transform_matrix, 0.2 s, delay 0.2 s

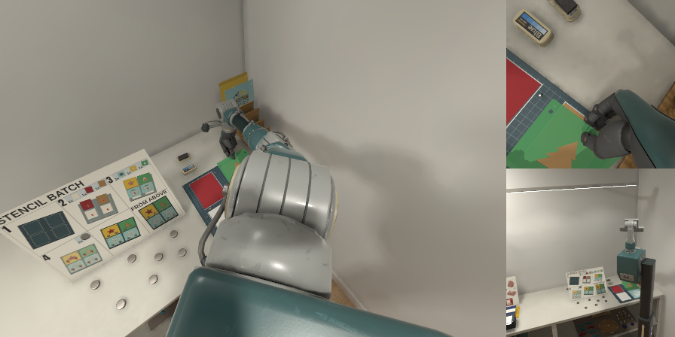R 284 -585 44, -48 46 -75, 62 -43 -65, 0, tips 16 41 124, 24 54 126, 7 52 126, -10 43 56, -22 42 51. Base. Head -77 57. Camera 68 -75 786, 13 -53 -84, -97 -23 0
matrix: 0.622 0.622 -0.476 0.284 0.779 -0.431 0.455 -0.585 0.078 -0.654 -0.753 0.044; gripper: 0.000; thumb: 0.016 0.041 0.124; index: 0.024 0.054 0.126; middle: 0.007 0.052 0.126; ring: -0.010 0.043 0.056; little: -0.022 0.042 0.051
base: 0.000 0.000 0.000
head: -1.337 0.989

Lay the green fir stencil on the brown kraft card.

matrix: 0.621 0.625 -0.473 0.287 0.780 -0.434 0.452 -0.586 0.077 -0.649 -0.757 0.037; thumb: 0.016 0.051 0.120; index: 0.022 0.048 0.123; middle: 0.006 0.048 0.124
